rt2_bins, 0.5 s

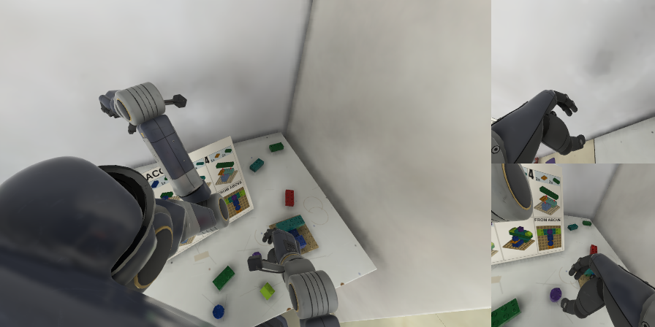R 282 90 97, -11 31 -94, 94 34 0, 46, tips 15 16 125, 24 77 125, 6 77 125, -10 40 66, -22 40 59. L 304 581 342, -13 46 -88, -39 -84 -38, 46, tips 15 -16 124, 24 -77 125, 7 -77 125, -10 -40 66, -21 -39 59. Base. Head 33 50. Camera 97 43 710, 54 35 -77, 54 -84 0

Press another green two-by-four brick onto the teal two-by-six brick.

0 87 158 124 127 128 233 135 128 128 128 128 128 128 128 128 128 128 128 128 128 128 128 128 128 128 128 128 128 133 128 128 128 128 128 128 128 128 128 128 128 128 128 128 128 128 128 128 128 128
